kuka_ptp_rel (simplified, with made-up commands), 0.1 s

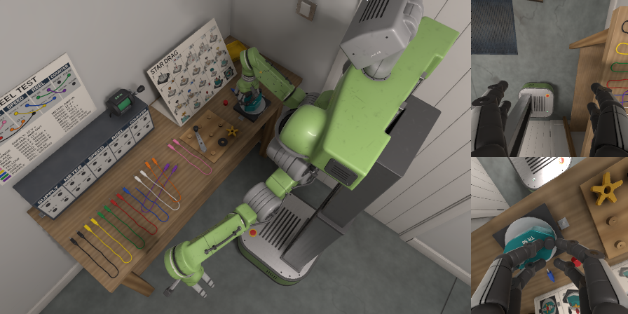R joints -4 1 23 88 122 146 63, 480 -169 85, 0 0 -100, 47 88 0, 16, tips 18 -16 146, 18 16 147, -18 14 146, -18 -14 147. L joints 80 -25 79 62 113 156 -146, 151 567 190, 1 -1 -100, 100 0 1, 126, tips 18 74 147, 18 -74 147, -18 -74 147, -18 74 147. Torso joints 798. Base. Camera -26 639 1309, 26 -39 -88, -79 -62 4

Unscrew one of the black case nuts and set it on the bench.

R: PTP_REL {A1 -0.18, A2 -0.01, A3 0.20, A4 -0.27, A5 -0.10, A6 -0.19, A7 -1.20}
R: GRIP(10.8)
R: SET_thumb({thumb_x 0.1, thumb_y 3.2, thumb_z -0.8})
R: SET_index({index_x 0.0, index_y -3.9, index_z -1.8})
R: SET_middle({middle_x 0.0, middle_y -3.4, middle_z -2.0})
R: SET_ring({ring_x 0.0, ring_y 3.7, ring_z -2.0})
